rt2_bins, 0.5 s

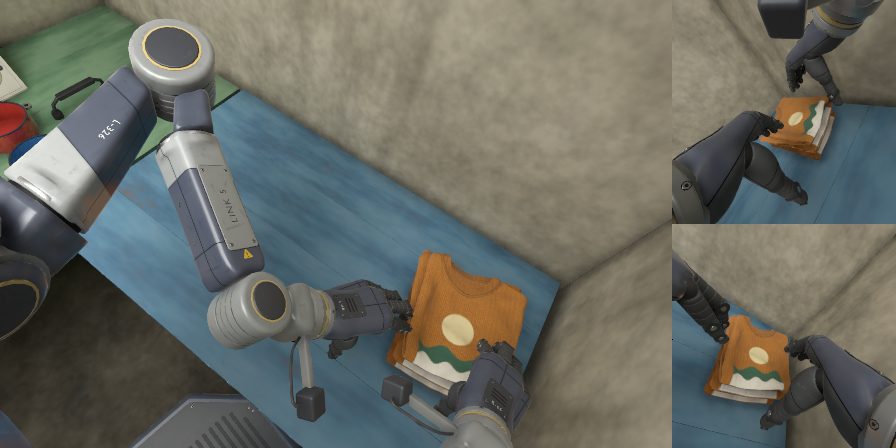R 448 -198 964, 23 6 -97, 97 5 24, 96, tips 15 -13 123, 21 106 124, 4 106 125, -13 107 122, -28 103 103. L 389 -64 964, 18 -18 -97, -89 40 -23, 96, tips 15 12 123, 21 -105 124, 4 -106 126, -13 -107 122, -27 -102 104. Base. Camera 198 -98 1531, 44 31 -84, 71 -70 11

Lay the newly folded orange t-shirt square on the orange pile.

0 119 151 140 130 118 128 0 128 128 128 128 128 128 128 128 128 128 128 128 128 128 128 116 160 140 128 120 128 0 128 128 128 128 128 128 128 128 128 128 128 128 128 128 128 128 128 128
